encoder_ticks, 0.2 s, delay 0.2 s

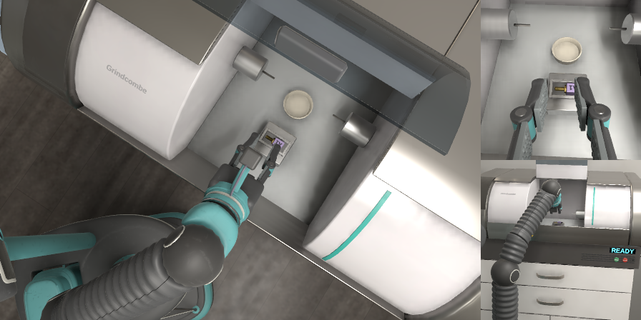R joints -16 -4 55 25 80 153, 467 218 1147, 55 59 -59, 75 -66 4, 26. Torso joints 138. Camera 403 108 1905, 3 13 -99, 98 -21 1
1864,2008,2678,2330,2956,3789,26,138

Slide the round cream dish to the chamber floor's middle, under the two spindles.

1947,2003,2637,2423,3030,3759,94,138
